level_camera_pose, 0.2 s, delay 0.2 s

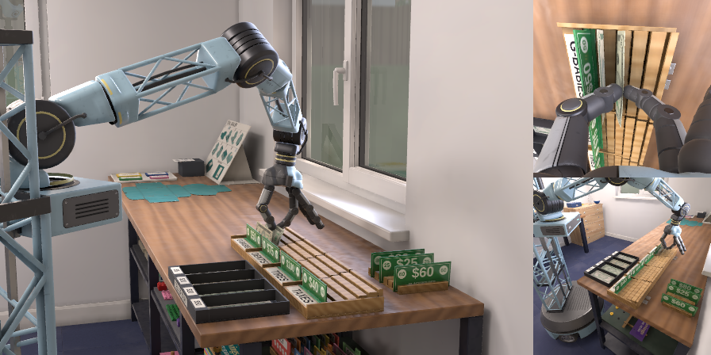R 27 458 2065, -14 99 -3, 95 14 28, 0, tips 0 -12 175, 30 125 157, 0 10 178, -30 125 157. Base. Camera 539, 0 15 99, 100 0 0
R507615766486599497595514528000t500500500i500500500m500500500r500500500 B500500500

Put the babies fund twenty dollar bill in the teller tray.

R507603767491600498595509529000t500501500i500500501m500498499
